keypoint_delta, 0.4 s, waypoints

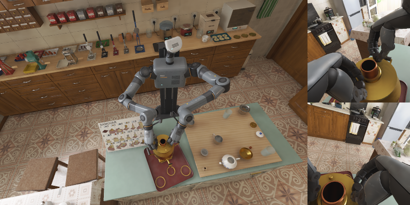R -61 959 354, 33 94 -11, -29 -1 -96, 17, tips 17 31 123, 25 65 124, 6 64 124, -13 41 58. L 39 959 394, -33 94 10, 30 0 96, 17, tips 18 -31 123, 25 -64 124, 6 -64 124, -13 -41 58. Base. Camera 1238, -6 80 60, 100 8 0

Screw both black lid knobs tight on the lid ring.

R502500504494500475497501506t501513496i499493498m500495498r500500499 L500501494501499494505498525t500485496i499509497m500507498r500499498 B500500500
